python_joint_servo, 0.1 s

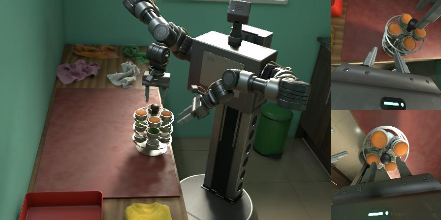R joints 135 16 -116 112 -62 35 -27, 459 -120 255, 0 0 -100, 53 -85 0, 54. L joints 111 30 -97 134 -50 -18 -44, 459 21 221, 37 -60 -71, -85 -53 0, 48. Torso joints 661. Base. Camera 1662 794 1083, -71 -50 -50, -61 79 8
right.servo_j([2.348, 0.275, -2.023, 1.949, -1.086, 0.613, -0.477])
right.gripper.move(0.054)
left.servo_j([1.931, 0.516, -1.686, 2.344, -0.864, -0.318, -0.766])
left.gripper.move(0.048)
torso.move(0.661)
base.move(0.000, 0.000, 0.000)

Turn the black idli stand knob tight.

right.servo_j([2.345, 0.277, -2.024, 1.954, -1.084, 0.607, -0.475])
left.servo_j([1.931, 0.514, -1.686, 2.342, -0.865, -0.317, -0.766])
base.move(0.000, 0.000, 0.001)
